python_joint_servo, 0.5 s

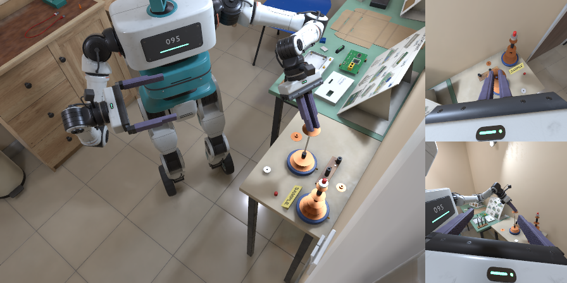R joints 29 23 9 123 -69 88 -14, 368 -91 396, 3 100 -7, 97 -5 -24, 128. L joints 63 61 -48 120 -125 92 56, 538 320 239, 60 10 -80, 17 -99 0, 13. Torso joints 392. Base. Camera 1034 -142 1074, -56 14 -82, 36 93 -8
right.servo_j([0.505, 0.404, 0.161, 2.138, -1.204, 1.533, -0.236])
right.gripper.move(0.128)
left.servo_j([1.099, 1.064, -0.835, 2.087, -2.187, 1.612, 0.976])
left.gripper.move(0.013)
torso.move(0.392)
base.move(0.000, 0.000, 0.000)

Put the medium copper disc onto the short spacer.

left.servo_j([1.071, 1.073, -0.843, 2.095, -2.206, 1.585, 0.985])
left.gripper.move(0.000)
